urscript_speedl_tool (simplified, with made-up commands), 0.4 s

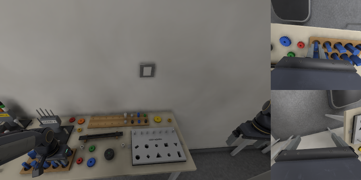R 496 506 257, 0 100 0, -99 0 10, 110. L -357 610 221, 0 100 0, -100 0 -6, 14. Base. Camera 658, 0 60 80, 100 0 0

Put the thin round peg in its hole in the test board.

right: speedl(in_tool([0.000, 0.000, 0.000, 0.00, 0.00, 0.00]), a=5)
right: rq_move(0)
left: speedl(in_tool([-0.001, -0.001, -0.060, 0.00, 0.00, 0.00]), a=5)
left: rq_move(255)
set_base([0.000, 0.000, 0.000])
